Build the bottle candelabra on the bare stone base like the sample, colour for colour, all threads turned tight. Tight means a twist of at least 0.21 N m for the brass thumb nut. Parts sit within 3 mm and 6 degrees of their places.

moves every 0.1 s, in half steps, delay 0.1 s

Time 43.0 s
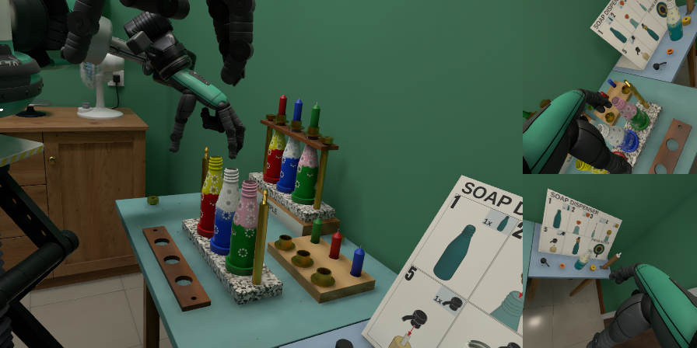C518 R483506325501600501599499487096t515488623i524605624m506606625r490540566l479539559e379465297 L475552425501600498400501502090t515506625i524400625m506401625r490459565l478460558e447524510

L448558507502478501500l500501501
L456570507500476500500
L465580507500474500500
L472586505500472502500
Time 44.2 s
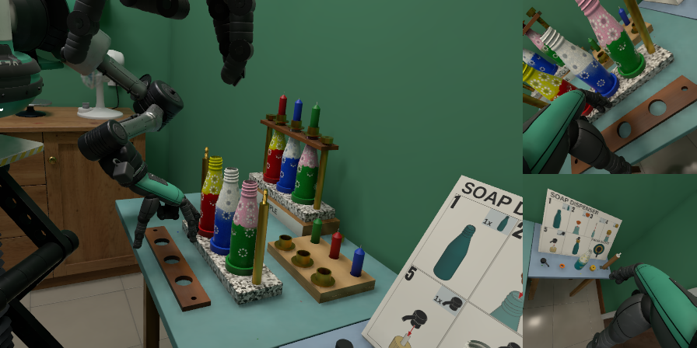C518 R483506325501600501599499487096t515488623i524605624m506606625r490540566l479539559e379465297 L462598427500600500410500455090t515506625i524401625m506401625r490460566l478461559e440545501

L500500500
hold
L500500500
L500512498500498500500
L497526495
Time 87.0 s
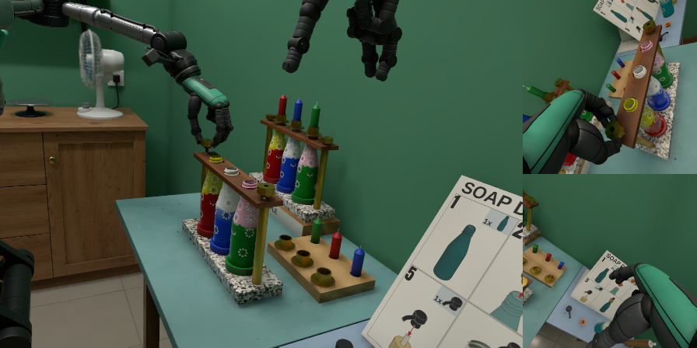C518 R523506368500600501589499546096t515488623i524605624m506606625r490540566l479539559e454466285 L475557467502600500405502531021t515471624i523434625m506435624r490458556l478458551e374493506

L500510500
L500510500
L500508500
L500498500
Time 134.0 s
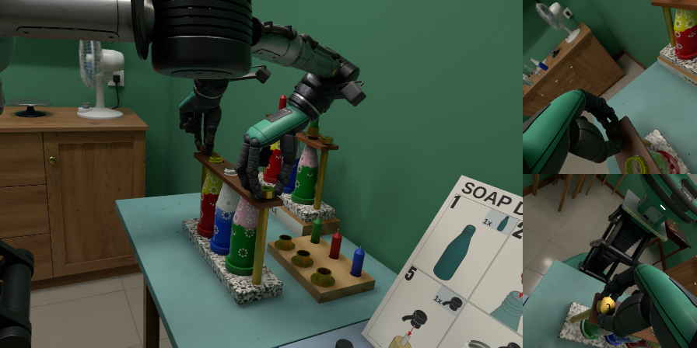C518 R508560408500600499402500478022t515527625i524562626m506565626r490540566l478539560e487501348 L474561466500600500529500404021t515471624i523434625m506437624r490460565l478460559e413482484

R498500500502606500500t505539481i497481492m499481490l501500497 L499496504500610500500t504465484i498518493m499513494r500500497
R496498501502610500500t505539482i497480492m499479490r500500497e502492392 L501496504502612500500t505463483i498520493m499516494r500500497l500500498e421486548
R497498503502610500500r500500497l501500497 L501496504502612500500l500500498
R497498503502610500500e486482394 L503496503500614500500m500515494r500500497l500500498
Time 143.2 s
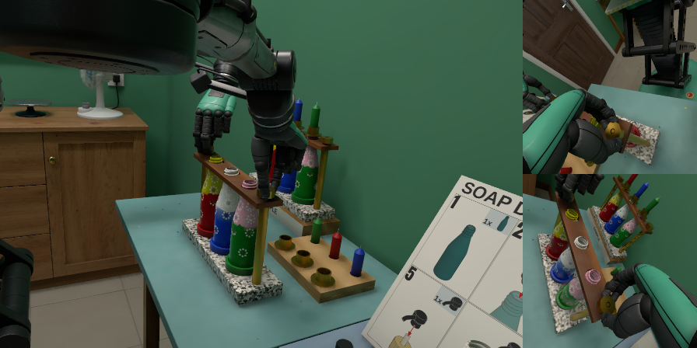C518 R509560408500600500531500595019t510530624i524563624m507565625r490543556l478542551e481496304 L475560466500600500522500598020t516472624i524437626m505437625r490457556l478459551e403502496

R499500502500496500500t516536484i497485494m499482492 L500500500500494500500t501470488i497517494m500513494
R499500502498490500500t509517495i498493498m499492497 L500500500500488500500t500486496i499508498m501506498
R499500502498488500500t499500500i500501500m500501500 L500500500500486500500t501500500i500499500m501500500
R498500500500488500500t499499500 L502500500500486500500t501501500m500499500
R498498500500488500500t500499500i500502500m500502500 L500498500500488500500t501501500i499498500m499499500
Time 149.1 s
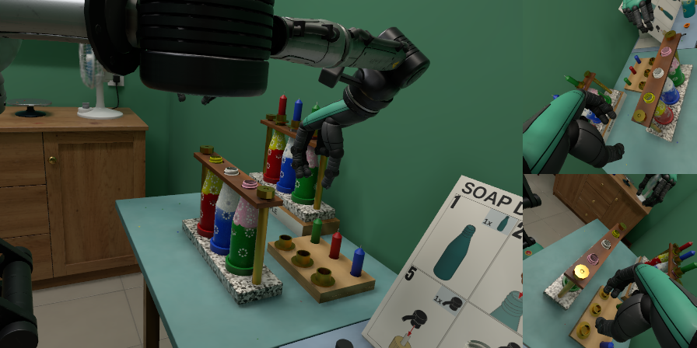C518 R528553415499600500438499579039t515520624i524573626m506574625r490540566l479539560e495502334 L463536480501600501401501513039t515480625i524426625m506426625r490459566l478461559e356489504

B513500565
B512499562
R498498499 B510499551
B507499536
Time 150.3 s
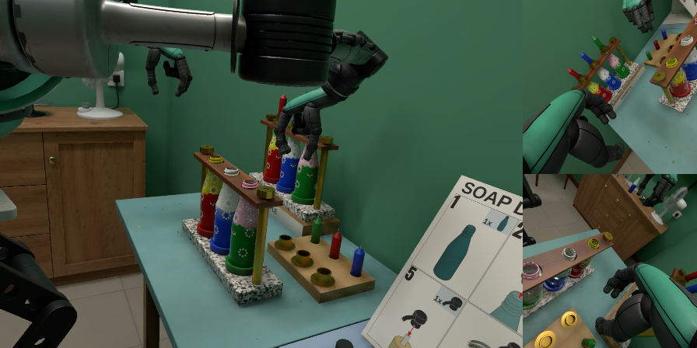C518 R523554447499600500423500564039t515520624i524573626m506574625r490540566l479539560e507502360 L446536498501600501400501493039t515480625i524426625m506426625r490459566l478461559e337489499

R500560500
R500578500
R500592500
R500596502e492534510
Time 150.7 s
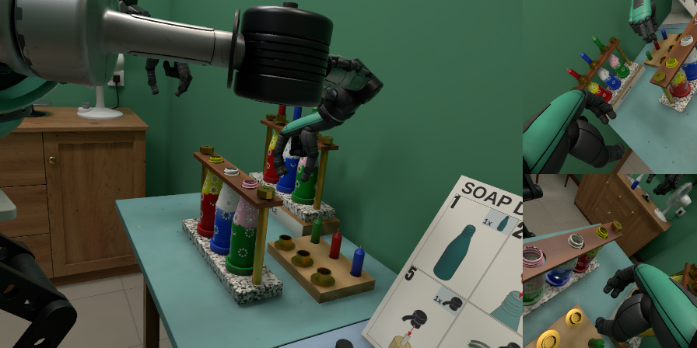C518 R523567447499600500423500564039t515520624i524573626m506574625r490540566l479539560e507507361 L446536498501600501400501493039t515480625i524426625m506426625r490459566l478461559e337489499

R500594502502502500500e493534514
R500586500e493534514
R500570498
R500548500
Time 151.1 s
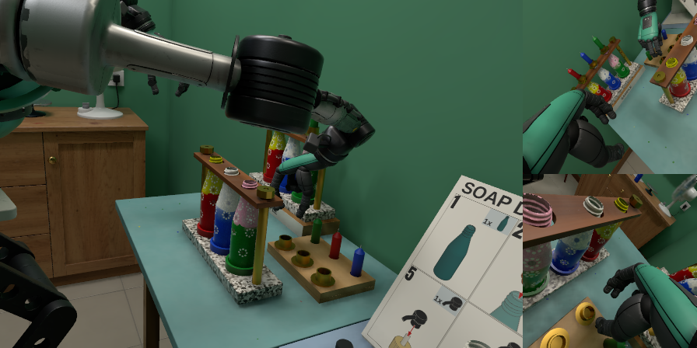C518 R523587447499600500424499565039t515520624i524573626m506574625r490540566l479539560e505516365 L446536498501600501400501493039t515480625i524426625m506426625r490459566l478461559e337489499

R500524500
hold
hold
R500498500
hold
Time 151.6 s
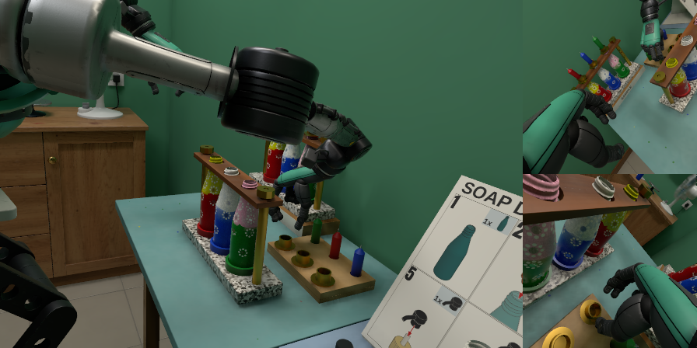C518 R523591447500600500424500565039t515520624i524573626m506574625r490540566l479539560e505518365 L446536498501600501400501493039t515480625i524426625m506426625r490459566l478461559e337489499

R500508500500500498500
R500522498
R499534496
R499538496
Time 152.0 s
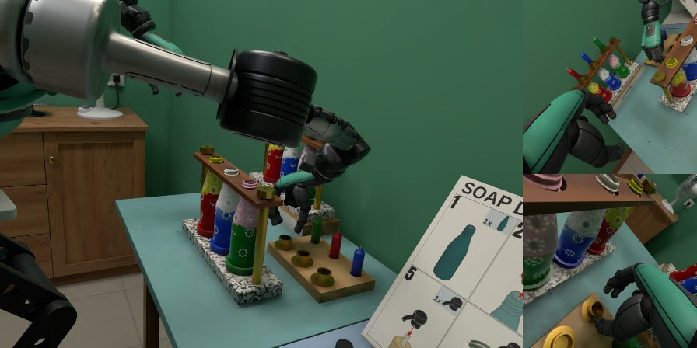C518 R523595446500600500424500565039t515520624i524573626m506574625r490540566l479539560e504519366 L446536498501600501400501493039t515480625i524426625m506426625r490459566l478461559e337489499

R500536498
R500526500
R500516500
hold
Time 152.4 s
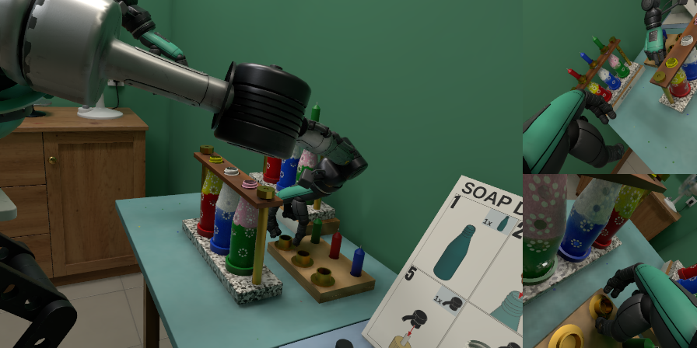C518 R523601446500600500424500565039t515520624i524573626m506574625r490540566l479539560e503523368 L446536498501600501400501493039t515480625i524426625m506426625r490459566l478461559e337489499

hold
R500500500
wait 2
Rt500506500i500493500m500495500
Rt500511500i500488500m500489500
Rt500511500i500494500m500489500
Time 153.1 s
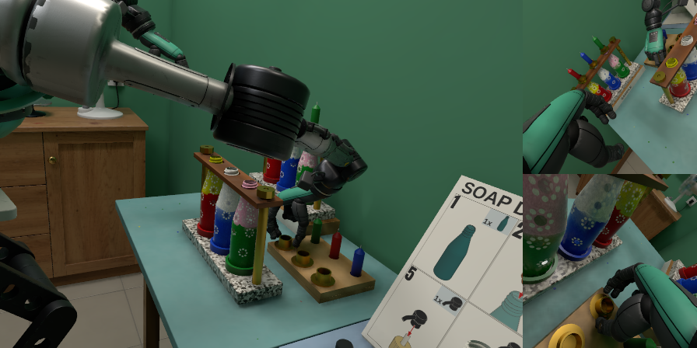C518 R523601446500600500424500565033t515523624i524570626m506571625r490540566l479539560e503523368 L446536498501600501400501493039t515480625i524426625m506426625r490459566l478461559e337489499

Rt500504500i500494499m500495500
Rm500500499
Rt501506498i499494499m500498499r500500499l500500499
Rt501513496i499493498m500495498r500500497l501500497
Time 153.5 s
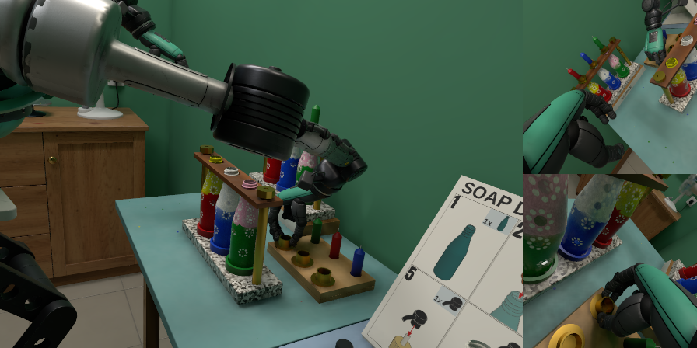C518 R523601446500600500424500565023t515526625i524564626m506565625r490540566l479539560e503523368 L446536498501600501400501493039t515480625i524426625m506426625r490459566l478461559e337489499

Rt501513496
R500492500t501510498m500496499r500500497l501501497
R500478500r500500497l501501497
R500458500500504500500r500500497
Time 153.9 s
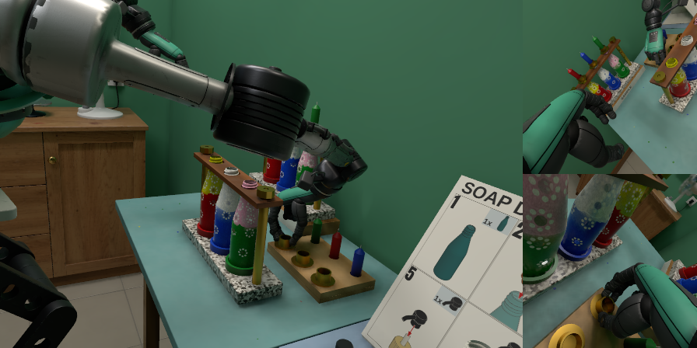C518 R523600446500600500424500565021t515528624i524564625m506564625r490540563l479539556e503522367 L446536498501600501400501493039t515480625i524426625m506426625r490459566l478461559e337489499

R498438499500512500500t502510497r500500497l500500498e517462467
R496424499500522500500t502511497r500500497l500500498e520454454
R494416499500532500500l500500498e518452446
R488416501500536500500r500501497l500501498e513454445
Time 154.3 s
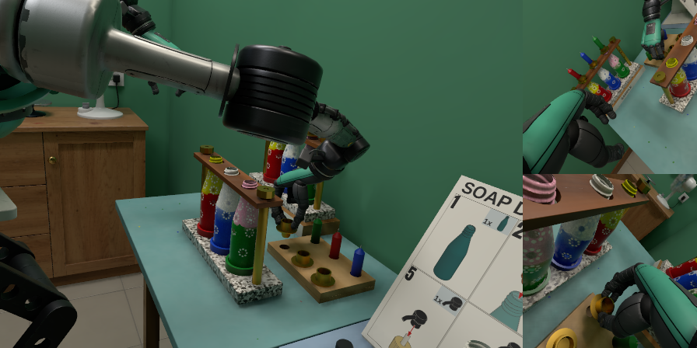C518 R523587446501600500432501573021t515528624i524564625m506564625r491540559l479540553e506514358 L446536498501600501400501493039t515480625i524426625m506426625r490459566l478461559e337489499

R486418503500538500500t502512497i499493498m499495498
R481424505500538500500t502513496
R477428506500540500500t502514496i499492498m500494498r499501499l500501499
R471432507500538502500
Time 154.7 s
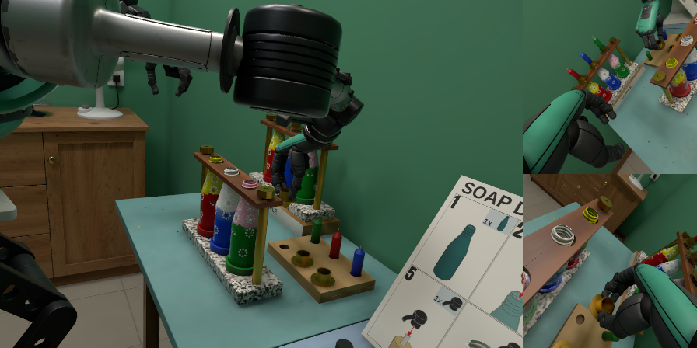C518 R520570447501600500454501589021t515528624i524564625m506564625r491541557l479541552e508505348 L446536498501600501400501493039t515480625i524426625m506426625r490459566l478461559e337489499

R467438508499536502500r499501499e498456476
R461444510498536500500e498458482
R456448513500536500500e497462488
R450460512500536500500
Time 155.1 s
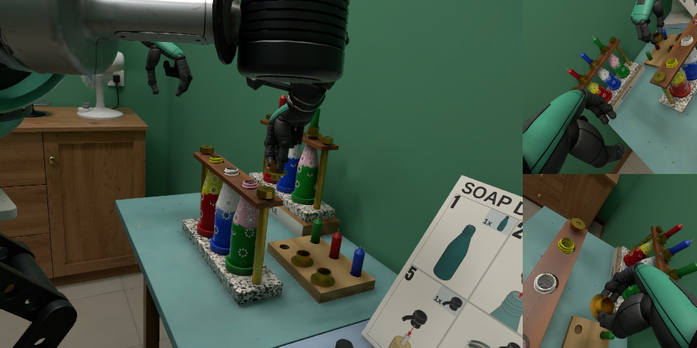C518 R513557449501600500479501598020t515529624i525564626m507564625r490542556l478542551e507497344 L446536498501600501400501493039t515480625i524426625m506426625r490459566l478461559e337489499

R448464513500536500500
R440470515500536500500
R433470519500538500500
R429472520500536500500
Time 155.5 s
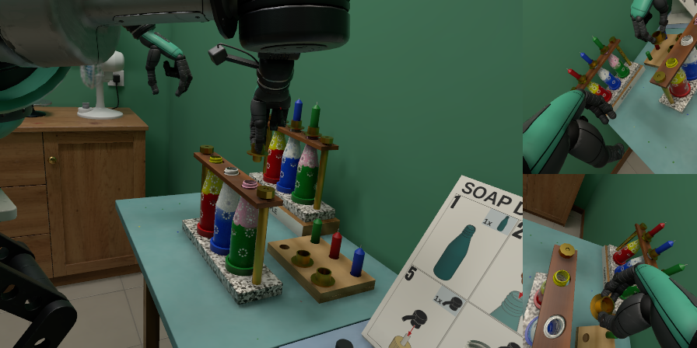C518 R501550453501600500504500600020t515529624i525564626m507564625r490542556l478542551e506490345 L446536498501600501400501493039t515480625i524426625m506426625r490459566l478461559e337489499

R429478520500534500500
R440492517500530500500e494474543
R458508512500522500500
R477516506500514502500
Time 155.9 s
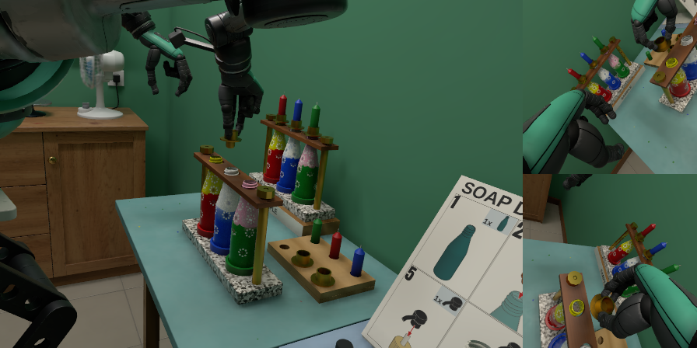C518 R487547457501600499527500596020t515529624i525564626m507564625r490542556l478542551e506485353 L446536498501600501400501493039t515480625i524426625m506426625r490459566l478461559e337489499

R490510500
hold
hold
hold
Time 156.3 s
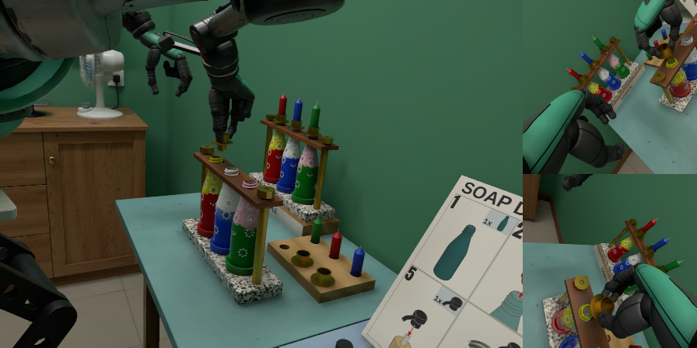C518 R485549457500600500530500595020t515529624i525564626m507564625r490542556l478542551e506486354 L446536498501600501400501493039t515480625i524426625m506426625r490459566l478461559e337489499

R498502500
R495504497
R493506496501500498500
R492506494
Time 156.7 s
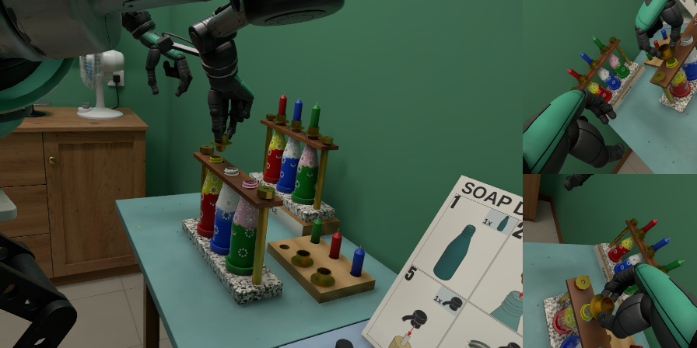C518 R484550457500600500531500595020t515529624i525564626m507564625r490542556l478542551e506486354 L446536498501600501400501493039t515480625i524426625m506426625r490459566l478461559e337489499

R491506496504500499500t503513496i498491497m499494497r500501500
R491508496
R493508496502500500500
R497510497
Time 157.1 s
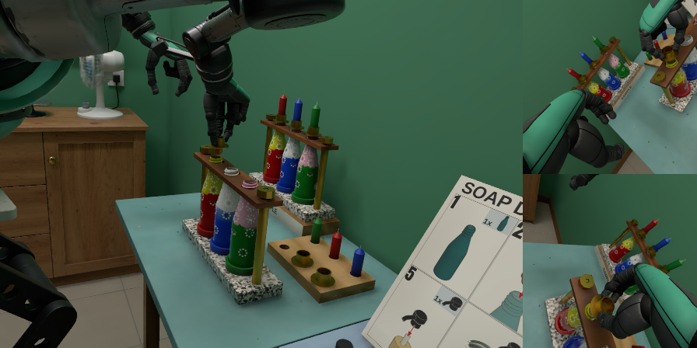C518 R483551456501600502531498595020t516528624i524563625m506563624r490542556l478542551e506487353 L446536498501600501400501493039t515480625i524426625m506426625r490459566l478461559e337489499

R500510500
R500510500
R500510500
R500510500
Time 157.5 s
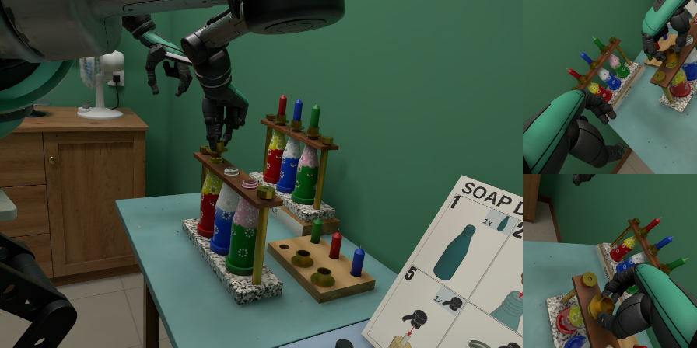C518 R483554456501600502531498595020t516528624i524563625m506563624r490543556l478542551e506488353 L446536498501600501400501493039t515480625i524426625m506426625r490459566l478461559e337489499

R500512500
R500512500
R500510498
R500510500t501514497i498492498m501496499
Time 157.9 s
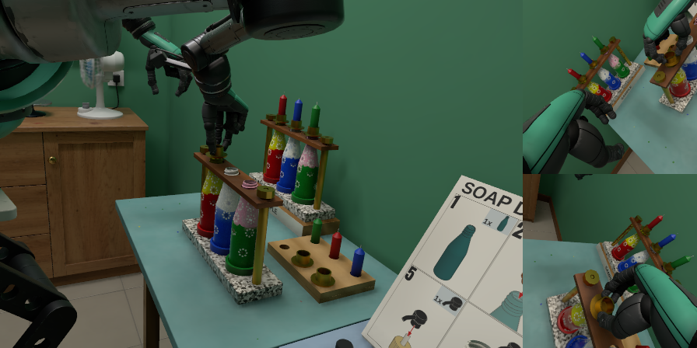C518 R483556456501600502531498595020t516528624i524563625m506563624r490543556l478542551e506489354 L446536498501600501400501493039t515480625i524426625m506426625r490459566l478461559e337489499

R500508500
hold
R500500500
R500500500
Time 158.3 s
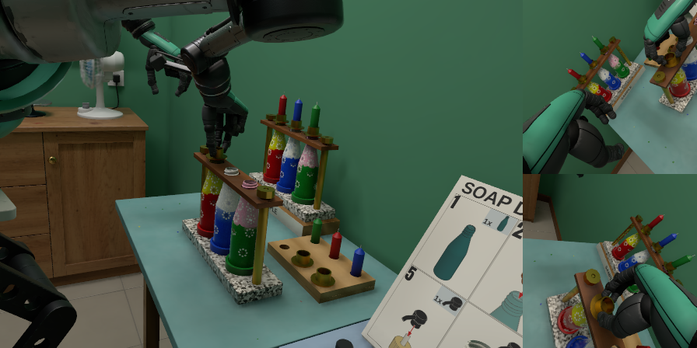C518 R483557456501600502531498595021t516528624i524564626m507564625r490543556l478542551e506490354 L446536498501600501400501493039t515480625i524426625m506426625r490459566l478461559e337489499

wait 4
R500500498t501509498i499494499m500497499
R500498498t500502500i500499500m500499500
Rt500499500i500501500m500501500
R500498500t500499500i500501500m500501500
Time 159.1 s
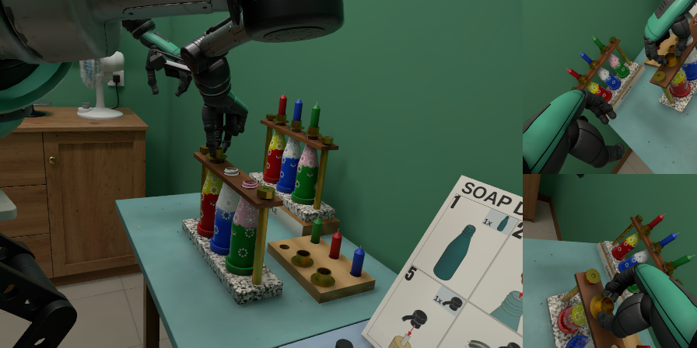C518 R483557456501600502531498595022t515527625i524564626m507564625r490543556l478542551e506490354 L446536498501600501400501493039t515480625i524426625m506426625r490459566l478461559e337489499

R500496500t500498500i500502500m500502500
R500492500t500498500i500502500m500503500
R500478500500502500500t500494500i500508500m500507500r500499502l500499501
R501464498500506498500i500507499r500499504l501497503
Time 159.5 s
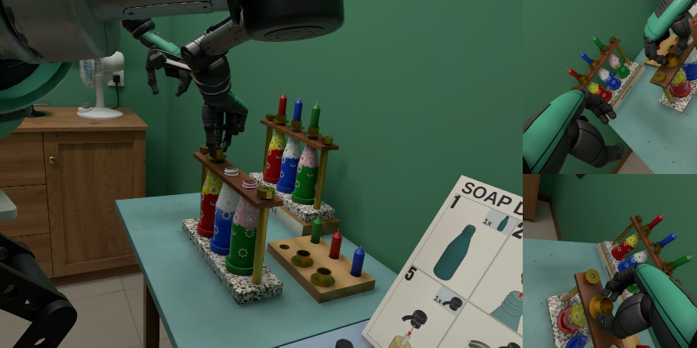C518 R483556456501600502531498595027t515525625i524567626m507567625r490543556l478542551e506489353 L446536498501600501400501493039t515480625i524426625m506426625r490459566l478461559e337489499

R517460492500514498500m500505500l500498505
R531468484500522498500r500499506
R548480476499530496500l500500502
R557494472499536496500r500499505l501500502
